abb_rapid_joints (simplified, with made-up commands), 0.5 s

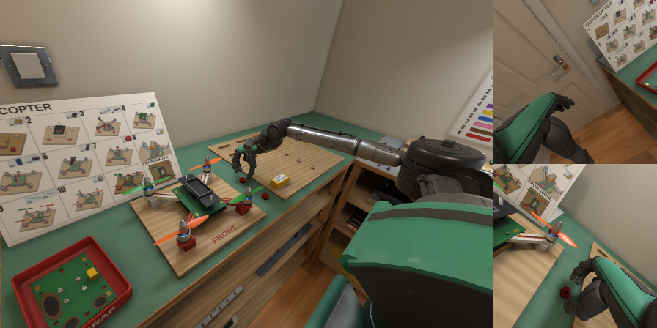R joints 97 89 -96 93 86 -46 7, 518 -507 905, 0 1 -100, 100 -3 0, 36, tips 15 21 124, 24 73 125, 6 72 125, -10 40 66, -21 39 60. L joints 52 75 -14 130 74 -94 42, 432 286 1086, 1 0 -100, -100 1 -1, 96, tips 15 12 123, 21 -106 124, 4 -106 125, -13 -107 122, -28 -104 102. Torso joints 230. Base. Head -46 26. Camera 128 -66 1303, 56 -64 -52, -71 -70 10
T_ROB_R: MoveAbsJ [97.0,88.7,-96.2,92.5,85.5,-45.9,7.3], v10, fine, tool0;
T_ROB_R: g_MoveTo 36.2;
T_ROB_R: Set_thumb [14.7,20.9,124.4];
T_ROB_R: Set_index [24.2,72.6,125.0];
T_ROB_R: Set_middle [6.5,71.6,125.1];
T_ROB_R: Set_ring [-10.0,39.9,66.3];
T_ROB_R: Set_little [-21.5,38.7,59.8];
T_ROB_L: MoveAbsJ [52.2,75.1,-13.9,130.4,74.2,-94.1,42.0], v10, fine, tool0;
T_ROB_L: g_MoveTo 96.0;
T_ROB_L: Set_thumb [15.1,12.0,123.1];
T_ROB_L: Set_index [21.1,-105.7,124.2];
T_ROB_L: Set_middle [4.0,-106.2,125.3];
T_ROB_L: Set_ring [-12.5,-106.9,121.5];
T_ROB_L: Set_little [-28.1,-104.4,102.2];
Set_torso [229.6];
Set_base [0.0,0.0,0.0];
Set_head [-45.7,26.1];

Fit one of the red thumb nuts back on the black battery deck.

T_ROB_R: MoveAbsJ [94.6,87.8,-97.3,91.4,85.5,-42.7,7.1], v50, fine, tool0;
T_ROB_R: g_MoveTo 31.8;
T_ROB_R: Set_thumb [14.7,23.0,124.4];
T_ROB_R: Set_index [23.2,69.9,125.5];
T_ROB_R: Set_middle [6.5,70.1,125.4];
T_ROB_R: Set_ring [-10.0,40.9,66.3];
T_ROB_R: Set_little [-20.5,38.7,59.8];
Set_base [-0.1,0.0,0.0];
Set_head [-45.6,26.1];
